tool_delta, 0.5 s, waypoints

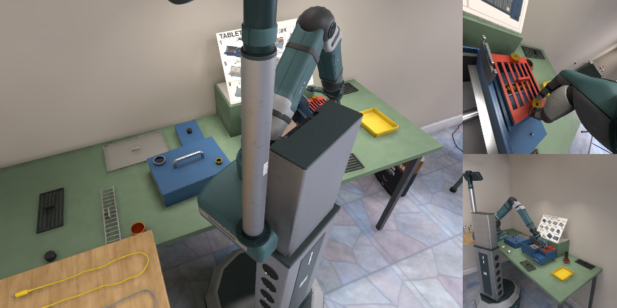R 411 801 1095, 2 100 -1, 59 -1 81, 10, tips 14 28 125, 16 62 126, 7 45 70. Base. Camera 960, -2 69 72, 100 3 0

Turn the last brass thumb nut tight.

R500499499500500500504t491498500i510502500m500500499 B500500500
